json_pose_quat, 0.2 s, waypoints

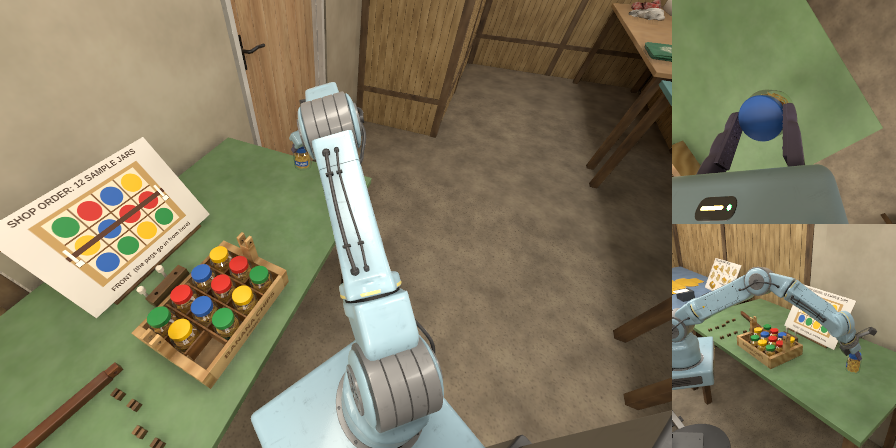R 758 -267 200, 56 7 -83, 12 -99 0, 47. Base. Camera 5 140 752, 55 -38 -75, -57 -82 0
{"arm": {"position": [0.758, -0.267, 0.200], "rotation": [0.016, -0.954, -0.059, -0.294], "gripper": 0.047}, "base": [0.000, 0.000, 0.000]}

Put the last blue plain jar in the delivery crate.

{"arm": {"position": [0.728, -0.221, 0.212], "rotation": [0.043, -0.946, -0.139, -0.288], "gripper": 0.037}}
